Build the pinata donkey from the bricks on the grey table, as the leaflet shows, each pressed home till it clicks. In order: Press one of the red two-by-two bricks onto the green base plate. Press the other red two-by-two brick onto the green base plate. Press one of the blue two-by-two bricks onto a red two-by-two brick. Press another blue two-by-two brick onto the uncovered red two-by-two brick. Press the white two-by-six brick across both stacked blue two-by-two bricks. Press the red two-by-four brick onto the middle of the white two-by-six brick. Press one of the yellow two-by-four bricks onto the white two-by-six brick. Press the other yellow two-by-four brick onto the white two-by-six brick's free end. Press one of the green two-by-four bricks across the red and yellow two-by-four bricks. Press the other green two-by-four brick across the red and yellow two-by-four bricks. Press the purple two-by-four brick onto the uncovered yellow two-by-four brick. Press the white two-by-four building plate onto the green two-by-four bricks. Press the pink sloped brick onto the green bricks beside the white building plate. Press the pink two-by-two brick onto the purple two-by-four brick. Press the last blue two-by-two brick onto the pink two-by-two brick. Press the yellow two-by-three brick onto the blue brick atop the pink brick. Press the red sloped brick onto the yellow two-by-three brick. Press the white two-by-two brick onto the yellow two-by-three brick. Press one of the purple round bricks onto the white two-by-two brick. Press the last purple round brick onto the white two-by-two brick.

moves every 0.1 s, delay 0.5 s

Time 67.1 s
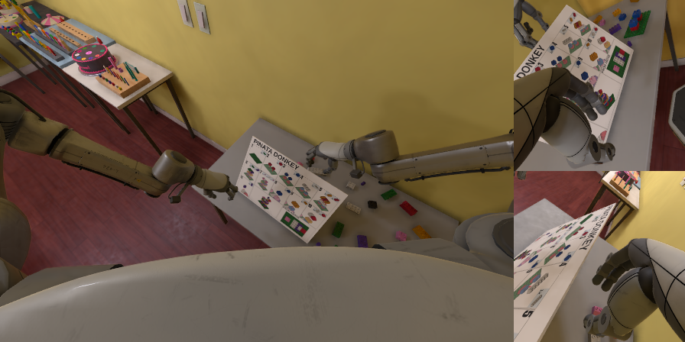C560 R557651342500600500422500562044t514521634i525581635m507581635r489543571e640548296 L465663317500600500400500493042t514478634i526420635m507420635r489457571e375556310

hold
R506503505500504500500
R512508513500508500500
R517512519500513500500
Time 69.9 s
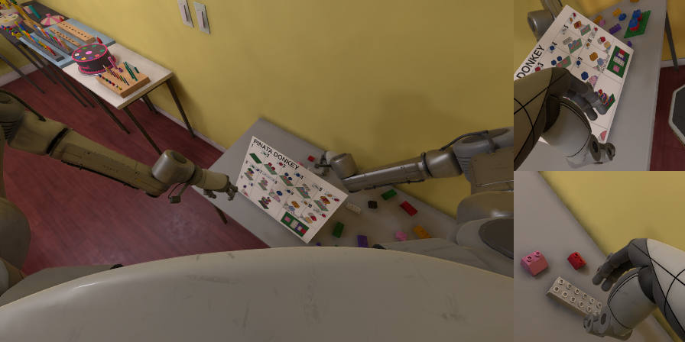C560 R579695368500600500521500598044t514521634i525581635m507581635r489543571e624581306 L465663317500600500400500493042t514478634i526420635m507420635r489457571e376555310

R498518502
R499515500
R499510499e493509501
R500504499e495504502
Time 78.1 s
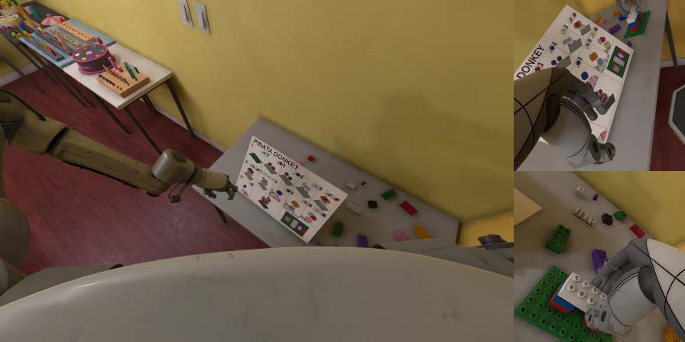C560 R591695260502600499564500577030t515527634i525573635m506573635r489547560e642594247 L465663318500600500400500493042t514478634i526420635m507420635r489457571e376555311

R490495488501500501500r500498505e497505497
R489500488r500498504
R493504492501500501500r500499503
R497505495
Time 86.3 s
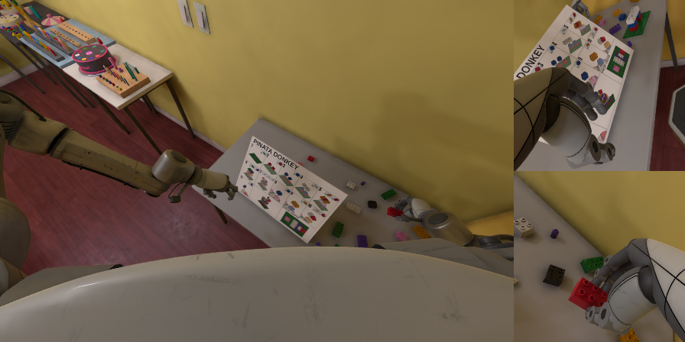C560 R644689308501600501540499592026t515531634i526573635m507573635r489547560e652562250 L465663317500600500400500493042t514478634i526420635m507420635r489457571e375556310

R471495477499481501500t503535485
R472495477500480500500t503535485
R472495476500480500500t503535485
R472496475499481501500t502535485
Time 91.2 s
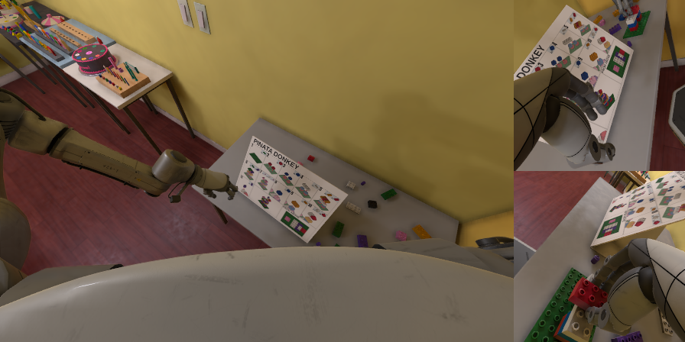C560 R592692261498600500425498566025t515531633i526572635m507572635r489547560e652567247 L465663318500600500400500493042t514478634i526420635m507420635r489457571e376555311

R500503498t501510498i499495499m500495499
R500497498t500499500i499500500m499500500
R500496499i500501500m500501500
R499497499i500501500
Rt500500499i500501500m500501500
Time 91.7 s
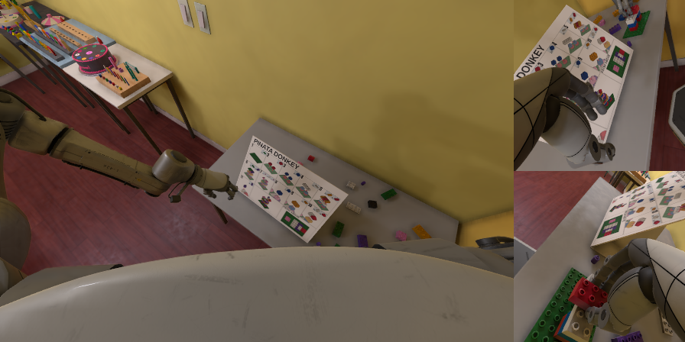C560 R592692261498600500425499566025t515531633i526572635m506572635r489547560e653567248 L465663318500600500400500493042t514478634i526420635m507420635r489457571e376555311

R498497498t500498500i500503500m500503500 L499498499
R499488499t499493500i500507500m500507500r500499503 L504492501
R497478501499500499500i500506500m500506500r500497507 L511485504500501500500
R486473510i500503500m500503500r500497507 L518475506500504500500
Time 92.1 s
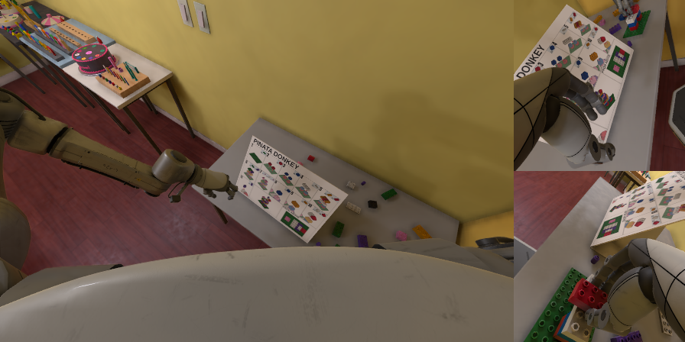C560 R592691261498600500425499566030t515528634i525573635m506573635r489547560e652566247 L465663318500600500400500493042t514478634i526420635m507420635r489457571e375555310

R474472519t500499500r500498507 L522466508500507500500
R465476526i500499500 L524459508500509500500
R459481531r500500503 L524456508500510500500
R457485533 L524455506500511500500
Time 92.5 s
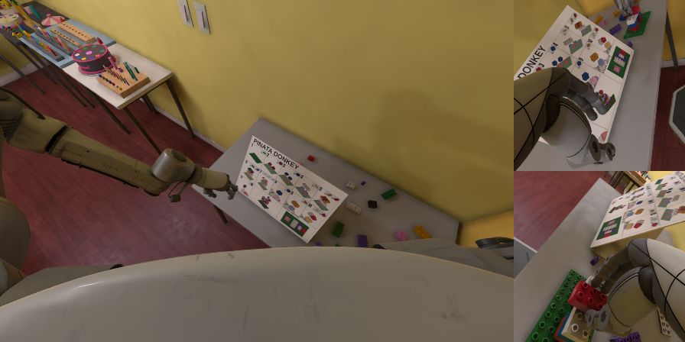C560 R592689261498600500425499566035t515526634i526577635m506577635r489547561e653564247 L466662318500600500400500492042t514478634i526420635m507420635r489457571e376554311

R457486534r500500501 L522455505500511500500
R458487535502499500500 L520456504500510500500
R459487536e490521541 L518459502500509500500
R459487535501499499500 L514466500500506500500
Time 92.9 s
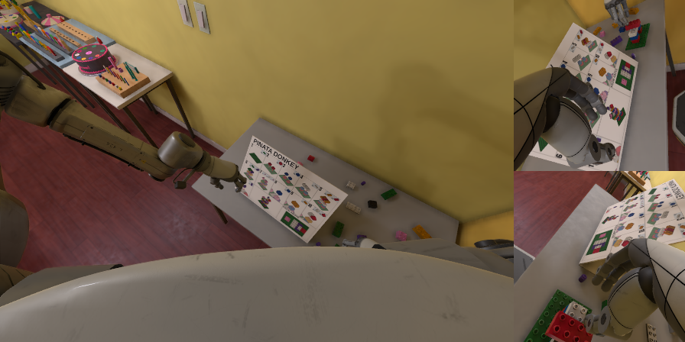C560 R582678268499600498425501566043t514522634i525580635m506580635r489544569e653559245 L475648321500600500400500502042t514478634i526420635m507420635r489457571e386540319

R460486536 L509476499500504500500
R461484536 L503488499
R462483537501499500500 L500496499
R463482538e478507548 L499499499
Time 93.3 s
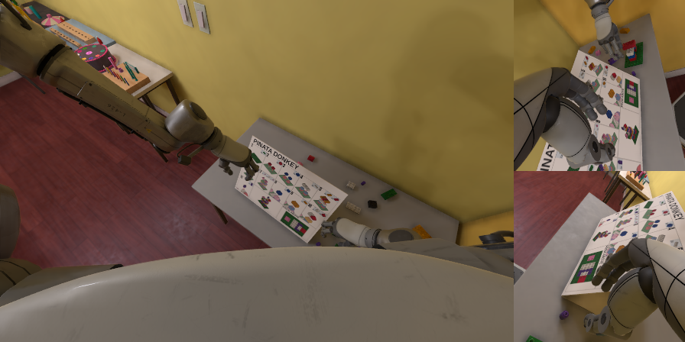C560 R564672283499600499425500566042t514522634i525579635m506580635r489544571e651568255 L485629324500600500401500517042t514478634i526420635m507420635r489457571e399519323

R464481539
R466479539
R468478539500499500500
R470475539
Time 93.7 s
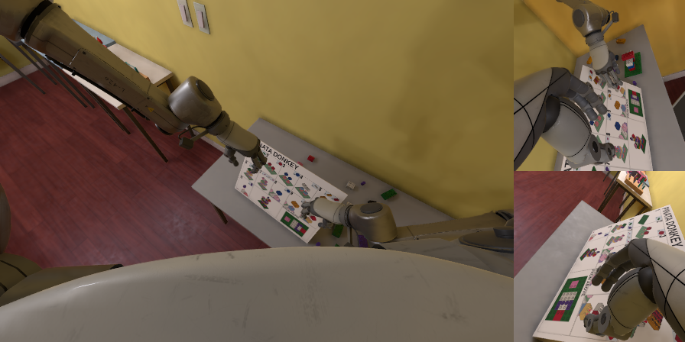C560 R548667298499600499424500565042t514522634i525579635m506580635r489544571e644576274 L489619324500600500403499524042t514478634i526420635m507420635r489457571e405508322

R471473539501499500500e475482542
R474471539
R477469539
R479466539501499500500
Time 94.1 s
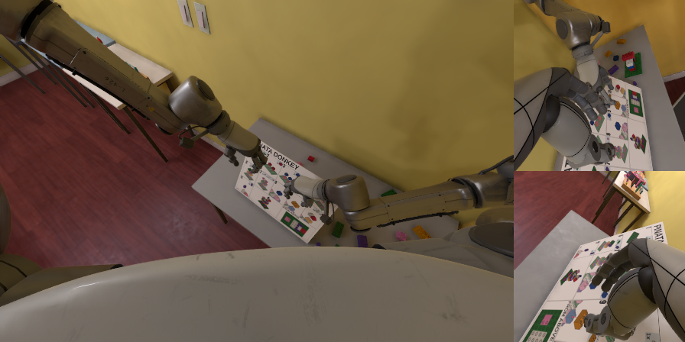C560 R533659315499600499423500564042t514522634i525579635m506580635r489544571e635579293 L489619324500600500403500524042t514478634i526420635m507420635r489457571e405508322

R482464538
R487462537
R491460536e487456518
R495458533e490454513
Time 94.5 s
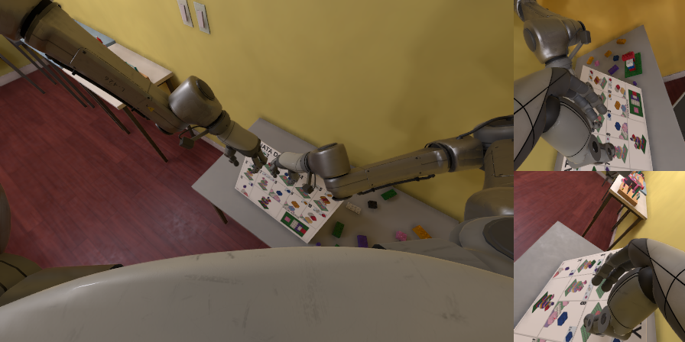C560 R521649332500600499422500563042t514522634i525579635m506580635r489544571e625571310 L489619324500600500403500524042t514478634i526420635m507420635r489457571e405508322

R499458529e493458508 Le500502501
R502465521e495467503
R504474514501499499500e497476501
R504486507
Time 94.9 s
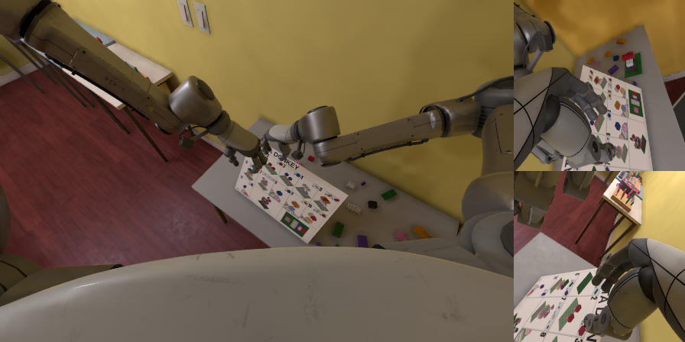C560 R514634349500600499422500562042t514522634i525579635m506580635r489544571e618558320 L490619324500600500403500524042t514478634i526420635m507420635r489457571e405508321

R501495501500500500500
hold
hold
hold
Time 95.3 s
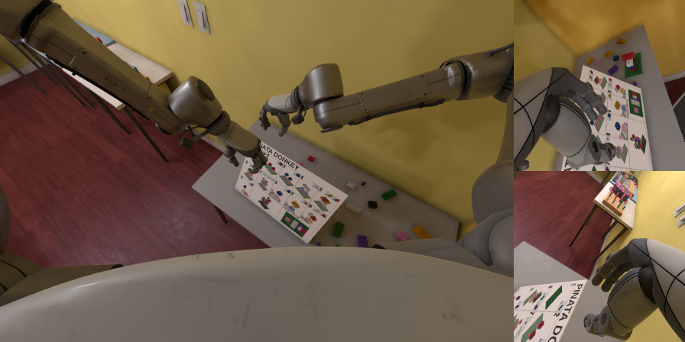C560 R513618361499600500422500562042t514522634i525579635m506580635r489544571e615541324 L490619324500600500403500524042t514478634i526420635m507420635r489457571e405508321

hold
hold
R500500498
hold
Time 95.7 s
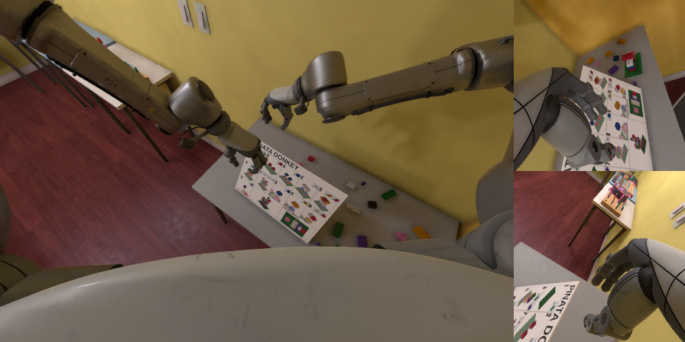C560 R514614364500600500421500562042t514522634i525579635m506580635r489544571e615538323 L489619324500600500403500524042t514478634i526420635m507420635r489457571e405508322

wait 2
B500501497
B501503489
B502505476
B504508463
B505511452
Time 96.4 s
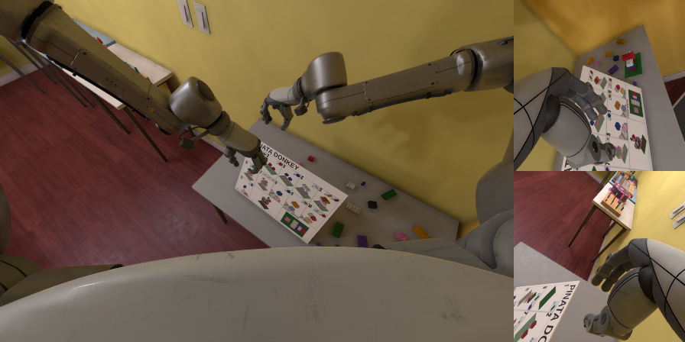C560 R514615363500600500421500562042t514522634i525579635m506580635r489544571e615538323 L490619324500600500403500524042t514478634i526420635m507420635r489457571e405508322

B506514443
B506515434
B507517428
B508518424
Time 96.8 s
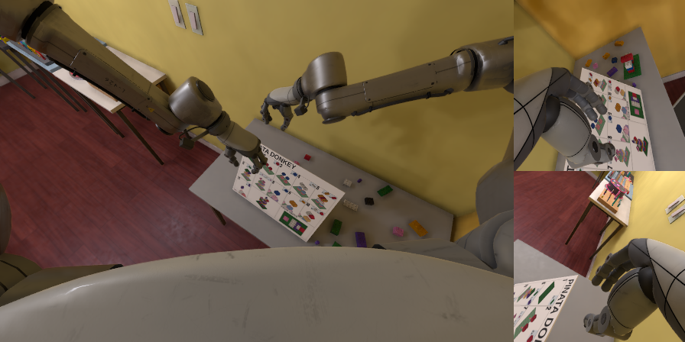C560 R514615364500600500421500562042t514522634i525579635m506580635r489544571e614538325 L490619324500600500403500524042t514478634i526420635m507420635r489457571e404508320

B508518422
B508517422
B508517425
B507516430
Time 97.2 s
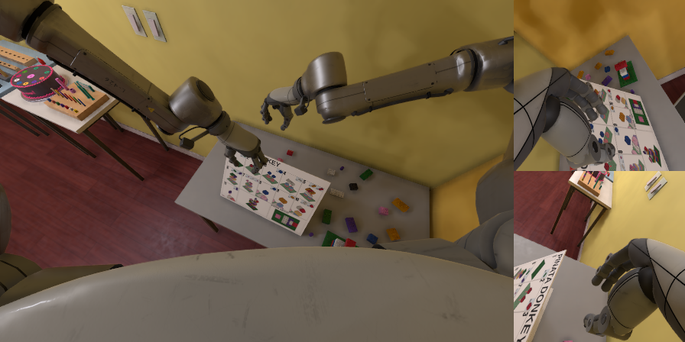C560 R514615363500600500421500562042t514522634i525579635m506580635r489544571e613538326 L490619324500600500403500524042t514478634i526420635m507420635r489457571e403508319

B506514437
B505512445
B505510456
B503508467
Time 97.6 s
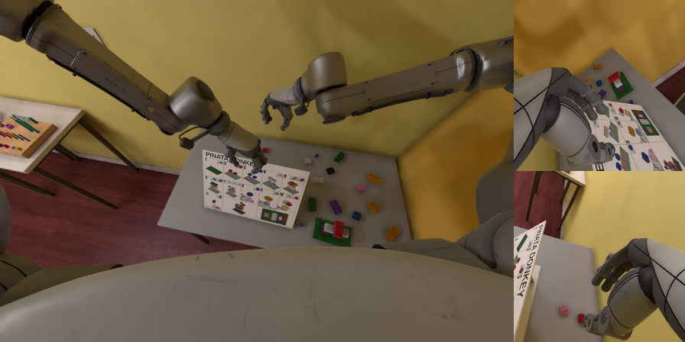C560 R514615363500600500421500562042t514522634i525579635m506580635r489544571e613538326 L490619324500600500403500524042t514478634i526420635m507420635r489457571e404508319

B502505480
B501502491
hold
hold
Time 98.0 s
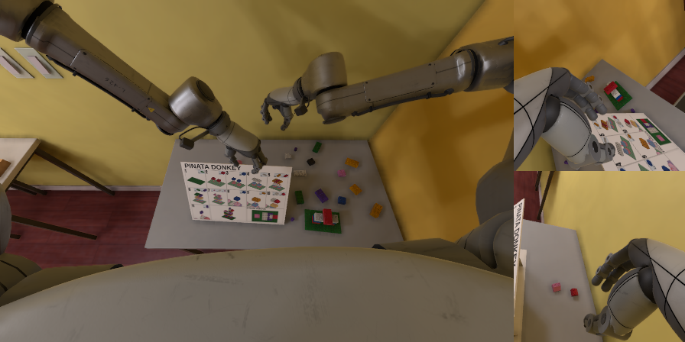C560 R514615363500600500421500562042t514522634i525579635m506580635r489544571e614538325 L490619324500600500403500524042t514478634i526420635m507420635r489457571e404508320

hold
Re503516499
Re505531497
Re506538495
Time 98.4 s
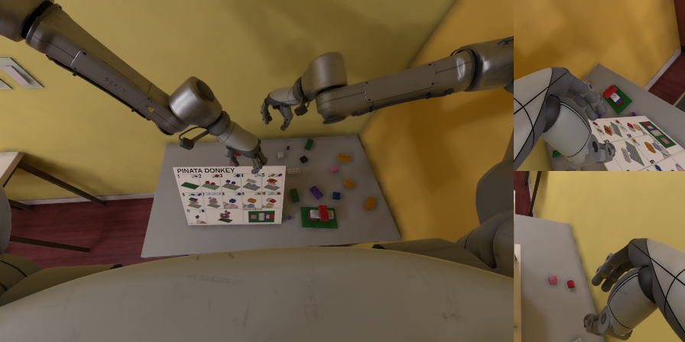C560 R514615363500600500421500562042t514522634i525579635m506580635r489544571e615538323 L490619324500600500403500524042t514478634i526420635m507420635r489457571e405508322

Re503540495
Re500541495
Re499541494
Re497543493
Re494542493
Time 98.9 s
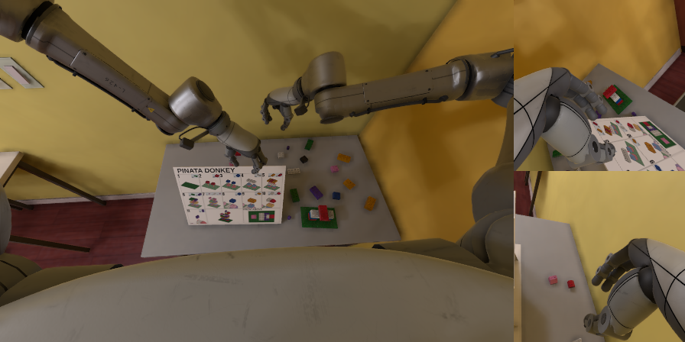C560 R514615363500600500421500562042t514522634i525579635m506580635r489544571e617544322 L490619324500600500403500524042t514478634i526420635m507420635r489457571e405508322

Re493532495
hold
hold
hold
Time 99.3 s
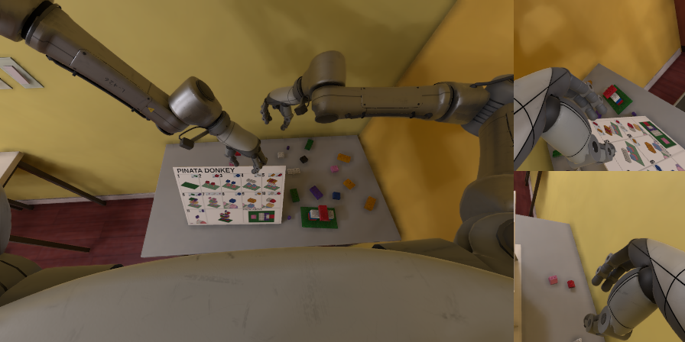C560 R514614363500600500421500562042t514522634i525579635m506580635r489544571e618561320 L489619324500600500403500524042t514478634i526420635m507420635r489457571e405508322

R499488498500502500500t500498500i500502500m500502500
R499475499500505500500t499495500i500506500m500505500
R499461499500510500500t499491500i500509500m500508500
R501452498500513500500t498489500i500511500m500510500
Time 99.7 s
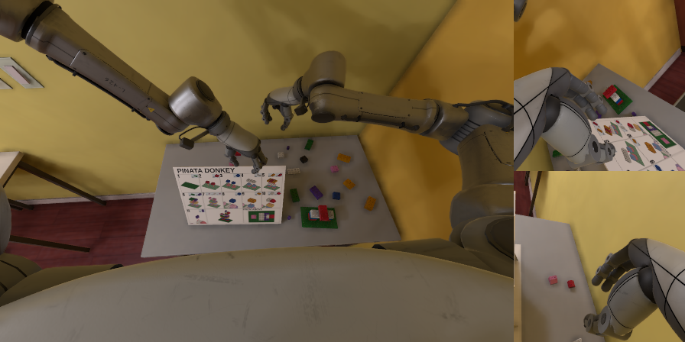C560 R514615363500600500421500562042t514522634i525579635m506580635r489544571e616574317 L489619324500600500403500524042t514478634i526420635m507420635r489457571e405508322

R509456494500515500500t498489500i500511500m500511500
R519469490500517499500t499491500i500508500m500509500
R532494486500519499500
R540514484500519500500i500502500
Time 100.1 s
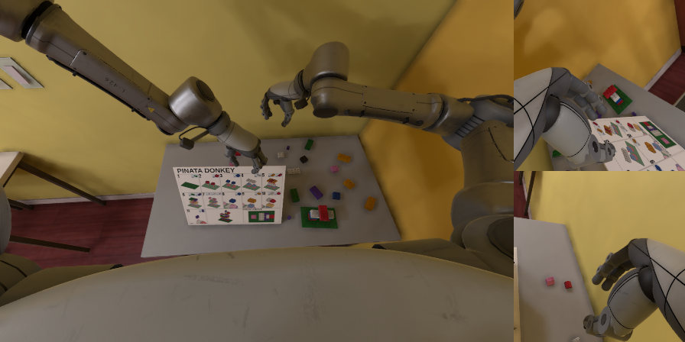C560 R514608364500600500425500566048t513519634i526583635m506583635r489544571e616571318 L489619324500600500403500524042t514478634i526420635m507420635r489457571e405508322

R542526482500519500500
R540527483500518499500
R529522487500514499500e513519477
R518516491500510499500e492563479
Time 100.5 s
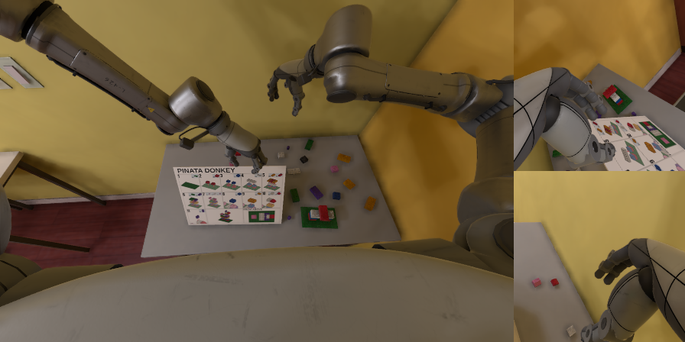C560 R520592361500600500442500582073t511507634i526595635m506596635r489544571e618562319 L490619324500600500403500524042t514478634i526420635m507420635r489457571e405508322

R514513493500509499500e470599476
R517515493500510499500e459601471
R524519490500513499500e452590464
R532524486499517499500e456575456
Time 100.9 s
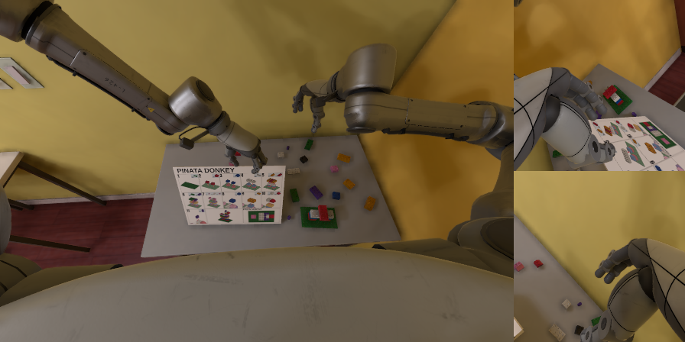C560 R536603355499600500466499594076t511505634i526597635m506597635r489544571e629566307 L489619324500600500403500524042t514478634i526420635m507420635r489457571e405508322

R536528483499519499500e474550454
R537529483500519498500e495526455
R538529484500519498500
R539530485500519498500
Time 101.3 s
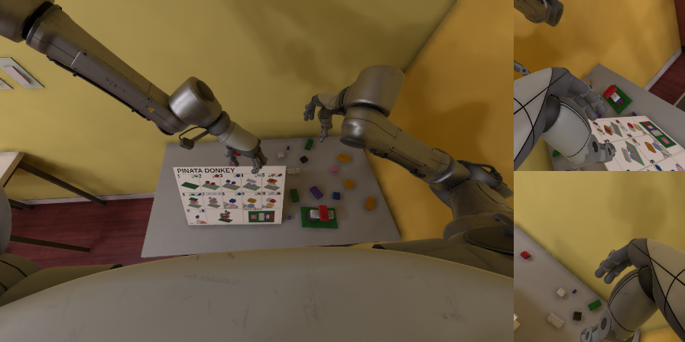C560 R544609352499600501480499598076t511505634i526597635m506597635r489544571e621599295 L489619324500600500403500524042t514478634i526420635m507420635r489457571e405508322

R540531485500519498500
R542532484500519499500
R543532483500518499500
R543532483500517499500
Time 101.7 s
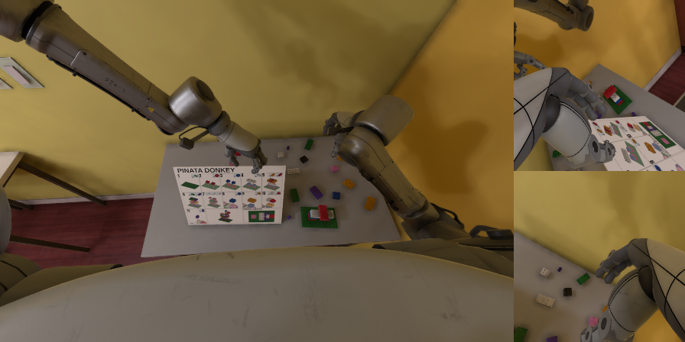C560 R560620346499600500508500600076t511505634i526597635m506597635r489544571e611622276 L490619324500600500403500524042t514478634i526420635m507420635r489457571e405508322

R543533483500515499500e504498457
R544533483500513499500e505496459
R544532483500508499500e506492460
R544532484500504499500e507489461
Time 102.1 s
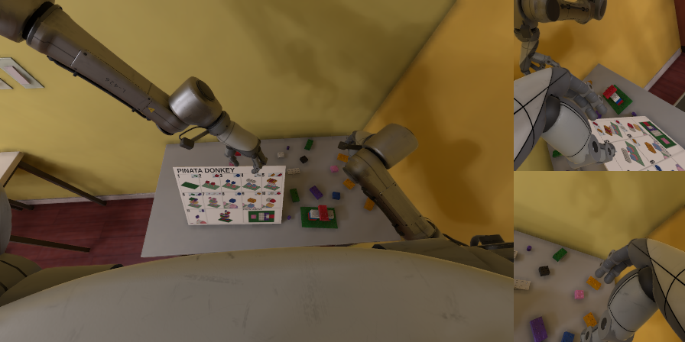C560 R578634340499600500535500594076t511505634i526597635m506597635r489544571e614625255 L489619324500600500403500524042t514478634i526420635m507420635r489457571e405508322

R545531484e508486464
R545531484e507486467
R544531485e506487472
R544532486
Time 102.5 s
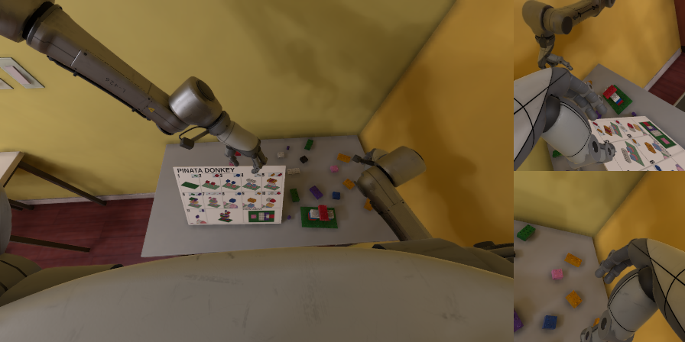C560 R597647334499600500554501584076t511505634i526597635m506597635r489544571e616624236 L489619324500600500403500524042t514478634i526420635m507420635r489457571e405508322

R541536488
R535541491
R523547495
R510551499
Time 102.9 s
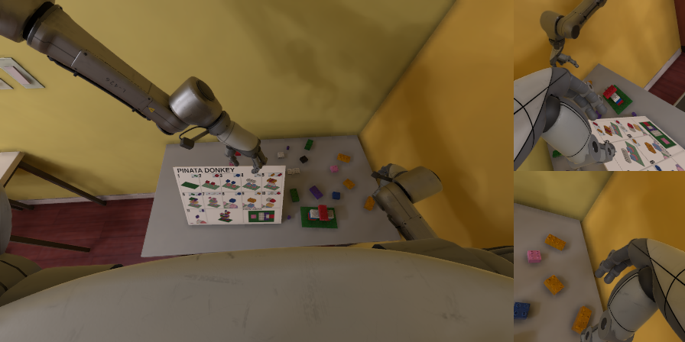C560 R616661327500600499556501583076t511505634i526597635m506597635r489544571e620618221 L489619324500600500403500524042t514478634i526420635m507420635r489457571e405508322

R501545501
R498535500
R498520500
hold
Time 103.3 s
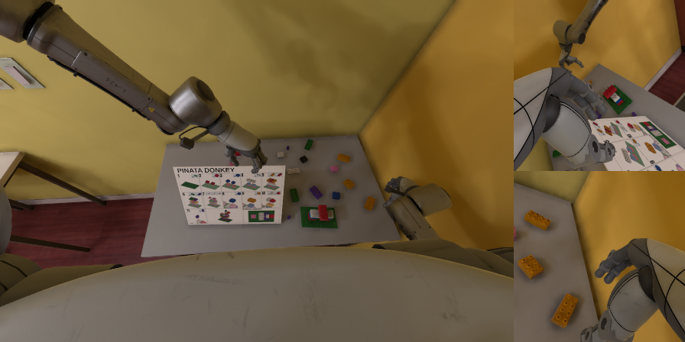C560 R632677323500600499556501583076t511505634i526597635m506597635r489544571e620615214 L489619325500600500403500524042t514478634i526420635m507420635r489457571e405508323

hold
hold
hold
hold
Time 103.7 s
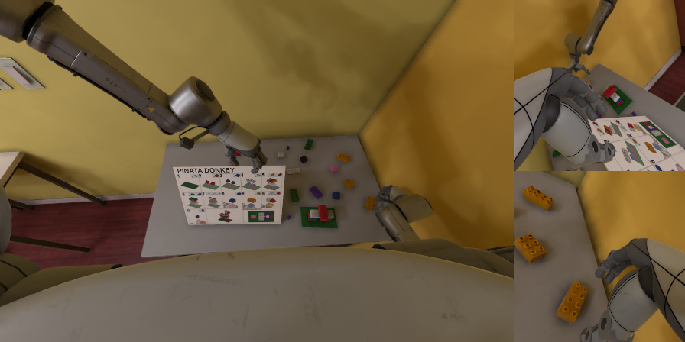C560 R634695324500600499556501583076t511505634i526597635m506597635r489544571e614622217 L489620324500600500403500524042t514478634i526420635m507420635r489457571e405508322

hold
hold
R499498500
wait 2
R499502503
R498506507e501503510
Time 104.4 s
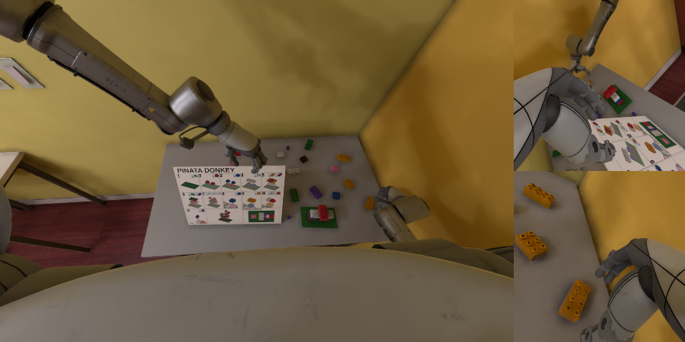C560 R634695324500600500555500583076t511505634i526597635m506597635r489544571e612623217 L489620324500600500403500524042t514478634i526420635m507420635r489457571e405508322

R497511509
R498515508
R499517505
R499518502501500500500
R499515500
R499510499
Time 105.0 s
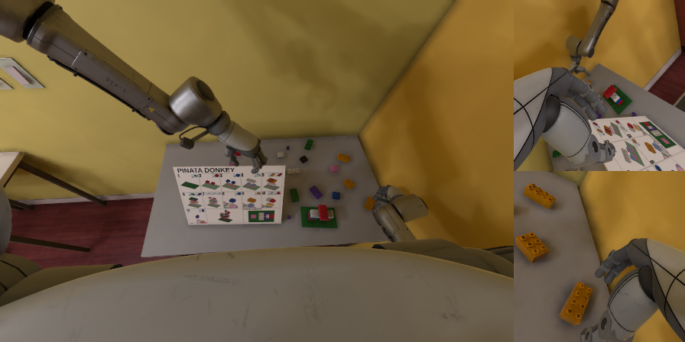C560 R634697326500600500555500583076t511505634i526597635m506597635r489544571e613624219 L489619325500600500403500524042t514478634i526420635m507420635r489457571e405508323

R499505499
hold
hold
hold
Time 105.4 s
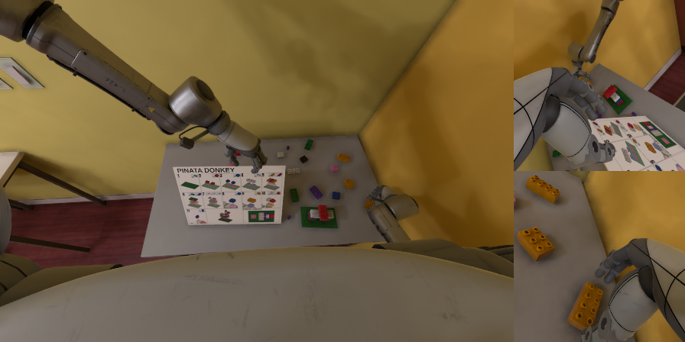C560 R633704328500600500555500583076t511505634i526597635m506597635r489544571e610627223 L489619324500600500403500524042t514478634i526420635m507420635r489457571e405508322

hold
hold
hold
hold
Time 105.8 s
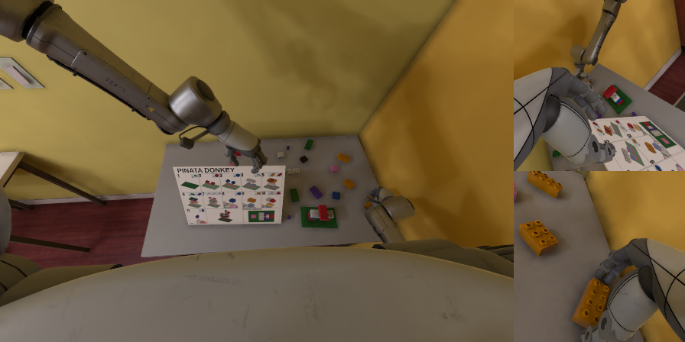C560 R633707328500600500556500583076t511505634i526597635m506597635r489544571e608628224 L489619324500600500403500524042t514478634i526420635m507420635r489457571e405508322

R499499498t501505500i500497500m500497500
Rt501508500i500493500m500493500
R500500498t502511500i500490500m500490500
Rt501505500i500490500m500490500
R499500499t500499500i500499500m500495500
Rt501514499i499495500m500495499r500500499
Rt502531495i499489498m500490497r500500497
Rt504543489i499482497m500483495
R499497499t503540490i499481497m500482495r500500497
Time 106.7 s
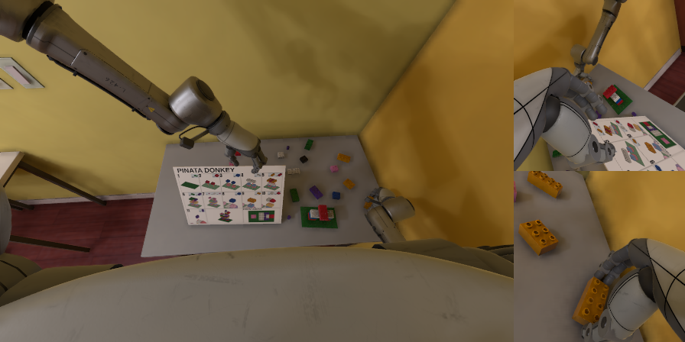C560 R633708328500600500556500583063t512512634i526590635m506591635r489544571e608628224 L489619324500600500403500524042t514478634i526420635m507420635r489457571e405508322

R499488499t504541490i498478497m499479495r500500497
R499477499500499500500t504540490r500500497
R495463498500497500500t503539490i498479497m499480495r500500497
R488454496500494500500t503535492i499482498m500483496r500501497
